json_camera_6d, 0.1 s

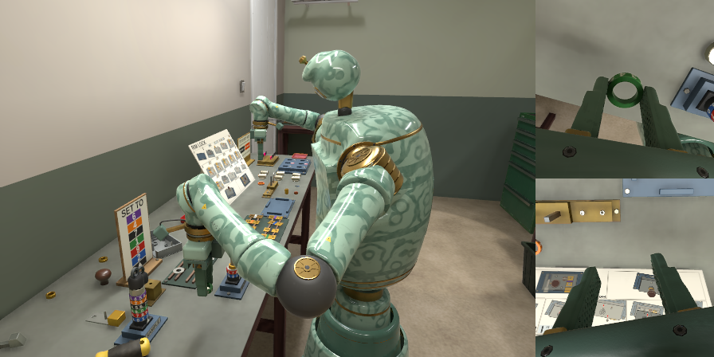R -31 -100 1510, -1 95 30, -1 30 -95, 50. L -138 234 763, 0 95 31, 12 -31 94, 33. Base. Camera 558, 0 -95 -30
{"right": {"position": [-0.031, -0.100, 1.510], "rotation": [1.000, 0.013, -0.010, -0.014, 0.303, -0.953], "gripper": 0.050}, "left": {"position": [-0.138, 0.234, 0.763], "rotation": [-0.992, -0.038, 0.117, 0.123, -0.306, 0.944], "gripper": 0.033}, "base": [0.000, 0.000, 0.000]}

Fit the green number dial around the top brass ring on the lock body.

{"right": {"position": [-0.031, -0.100, 1.510], "rotation": [1.000, 0.012, -0.010, -0.014, 0.303, -0.953], "gripper": 0.050}, "left": {"position": [-0.130, 0.205, 0.782], "rotation": [-0.886, -0.140, 0.441, 0.463, -0.273, 0.843], "gripper": 0.023}, "base": [0.000, 0.000, 0.000]}
